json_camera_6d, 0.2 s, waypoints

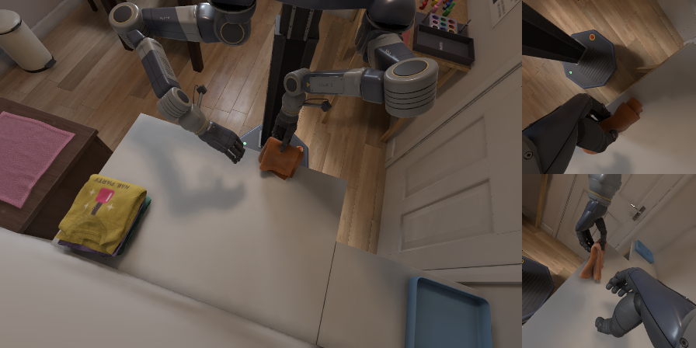R -109 -80 811, 4 44 90, 96 23 -15, 56, tips 15 12 124, 21 82 125, 4 82 125, -13 83 122, -28 85 109. L 78 -91 854, -30 93 20, -14 17 -98, 8, tips 15 -36 123, 21 -58 125, 4 -60 124, -12 -55 122, -27 -57 109. Base. Camera 1615, 7 -41 -91
{"right": {"position": [-0.109, -0.080, 0.811], "rotation": [0.271, -0.870, 0.413, 0.962, 0.229, -0.149], "gripper": 0.056, "thumb": [0.015, 0.012, 0.124], "index": [0.021, 0.082, 0.125], "middle": [0.004, 0.082, 0.125], "ring": [-0.013, 0.083, 0.122], "little": [-0.028, 0.085, 0.109]}, "left": {"position": [0.078, -0.091, 0.854], "rotation": [0.942, 0.326, -0.078, -0.138, 0.166, -0.976], "gripper": 0.008, "thumb": [0.015, -0.036, 0.123], "index": [0.021, -0.058, 0.125], "middle": [0.004, -0.060, 0.124], "ring": [-0.012, -0.055, 0.122], "little": [-0.027, -0.057, 0.109]}, "base": [0.000, 0.000, 0.000]}

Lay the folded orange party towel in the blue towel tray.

{"right": {"position": [-0.109, -0.081, 0.811], "rotation": [0.271, -0.870, 0.411, 0.962, 0.229, -0.151], "gripper": 0.056, "thumb": [0.015, 0.012, 0.124], "index": [0.021, 0.082, 0.125], "middle": [0.004, 0.082, 0.125], "ring": [-0.013, 0.083, 0.122], "little": [-0.028, 0.085, 0.109]}, "left": {"position": [0.083, -0.088, 0.834], "rotation": [0.945, 0.319, -0.072, -0.129, 0.162, -0.978], "gripper": 0.000, "thumb": [0.017, -0.050, 0.118], "index": [0.021, -0.050, 0.122], "middle": [0.004, -0.057, 0.123], "ring": [-0.012, -0.055, 0.122], "little": [-0.027, -0.056, 0.109]}, "base": [0.000, 0.000, 0.000]}
